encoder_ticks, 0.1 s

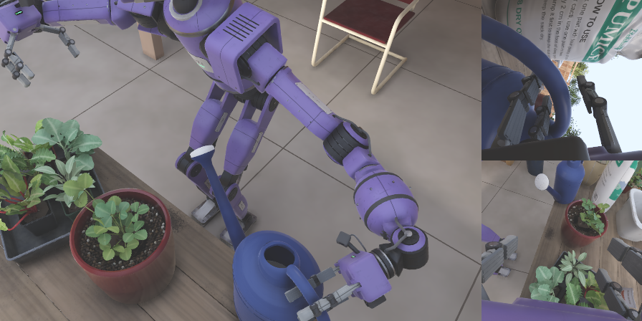R joints 86 71 -10 111 -57 89 -27, 489 -86 478, -1 74 -67, 100 8 6, 128. L joints 14 69 49 56 -54 75 -134, 522 702 300, 89 -41 -23, 39 37 84, 53. Torso joints 400. Camera 822 782 1102, -49 -40 -77, -64 77 0
3030,2855,1929,3308,1397,3064,1742,128,2205,2834,2610,2686,1437,2898,526,53,400

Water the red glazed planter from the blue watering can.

3030,2856,1930,3309,1397,3064,1742,128,2204,2834,2611,2687,1437,2898,527,13,400
